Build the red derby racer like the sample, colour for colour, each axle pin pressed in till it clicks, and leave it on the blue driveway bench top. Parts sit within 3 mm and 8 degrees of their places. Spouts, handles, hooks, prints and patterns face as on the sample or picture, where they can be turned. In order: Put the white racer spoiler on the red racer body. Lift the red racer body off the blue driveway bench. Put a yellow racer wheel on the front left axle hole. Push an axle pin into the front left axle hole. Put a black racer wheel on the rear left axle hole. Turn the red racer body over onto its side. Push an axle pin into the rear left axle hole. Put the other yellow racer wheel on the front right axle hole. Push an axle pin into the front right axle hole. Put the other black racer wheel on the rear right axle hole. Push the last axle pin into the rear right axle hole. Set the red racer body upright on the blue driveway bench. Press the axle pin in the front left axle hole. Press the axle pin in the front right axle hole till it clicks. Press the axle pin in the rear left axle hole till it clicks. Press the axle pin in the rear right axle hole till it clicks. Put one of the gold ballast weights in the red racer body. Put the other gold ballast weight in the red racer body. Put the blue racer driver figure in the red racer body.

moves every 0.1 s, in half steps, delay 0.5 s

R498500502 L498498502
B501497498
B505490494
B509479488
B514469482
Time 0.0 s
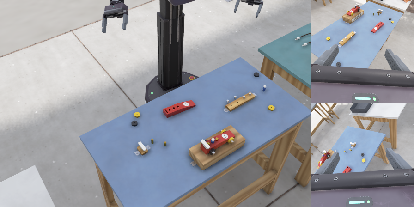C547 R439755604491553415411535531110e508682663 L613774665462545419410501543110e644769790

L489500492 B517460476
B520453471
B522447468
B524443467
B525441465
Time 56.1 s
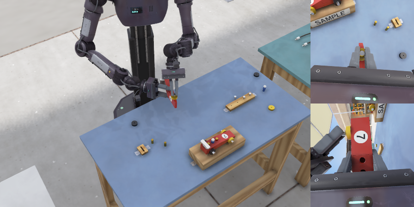C547 R510822563594500465500600500044e390806639 L512812548505579439400500492011e537807652

L499538504
L499542504e530496508
L501546503
L502548504
L504546505
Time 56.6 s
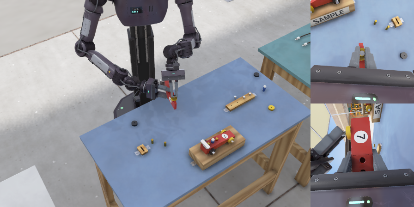C547 R509825563593504464497600504044e390806639 L512815548505579438400500492011e542807653

L504542505
L501534506
L501524506
L500512507
L500494507
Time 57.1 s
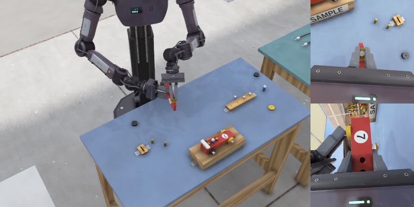C547 R509827563593508465495600508044e389806639 L512819548504578437400499492011e547806655

L500480507
L500478507
L498482506
L498492506
hold
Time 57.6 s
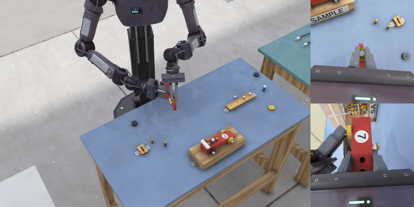C547 R509825563593505465496600506044e390806639 L512817547505577437400500492011e545806654

hold
L499502504502500501510
hold
hold
hold
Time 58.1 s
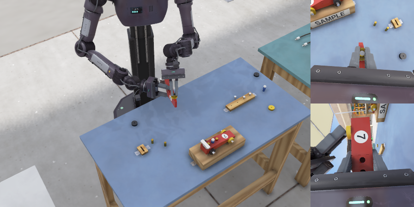C547 R510821563594499465501600499044e390806639 L512812548505579438400500492011e538807652

L499498504
L501488503
L499474502
L492454502500502500500
R497502505 L481436499500506500500
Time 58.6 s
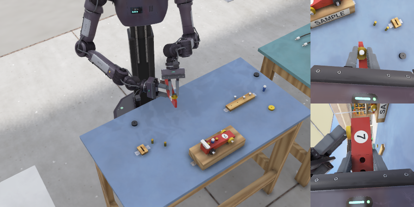C547 R510821562594499465501600499044e390806639 L512812548505579439400500492021e537807652

R486500503500502500500 L463430494500510500500
R473496501500504500500 L443434491498512499527
R452492499500508500500 L430454489498514499500e472480469
R430490496500512500500 L424472488497518501500e492486480
R412486499500514500500 L424486488497518501500e498488482
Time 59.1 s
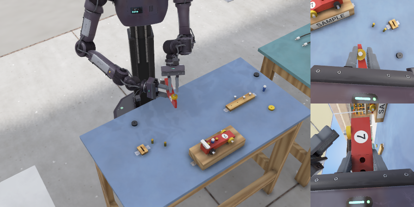C547 R510822563594500465500600500044e390806639 L510803548503579439400500495021e526807649

R400484498500516500500 L426494489497516501500e499486480
R397484496500518500500 L428502488497516501500e501486481
R395482495498518499500 L431512488499516502500
R397482496498518499500 L439528490499514502500
R398484494500518500500 L447540493496514502500
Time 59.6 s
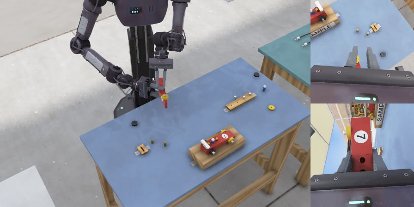C547 R494820562590500456500600500044e379803646 L491792544494578438400500509031e517802642

R398484494500518500500 L457548495496514502500
R398484497498518499500 L465554495499512502500
R408484496499516497500 L469560496499510502500
R423486496501514498500 L475564498499510502500
R446490498500510500500 L481566499499508502500
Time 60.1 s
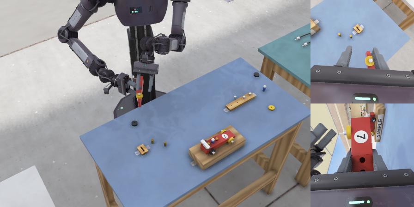C547 R464816560581501442499600500044e362793659 L472798540485577438403500524048e519800638

R467494499 L484566499497508501500
R486496500 L487566501498508499500
R499498502500502500500 L490566501500506500500
L490566501499506502500
L492566502499506502500e505502503
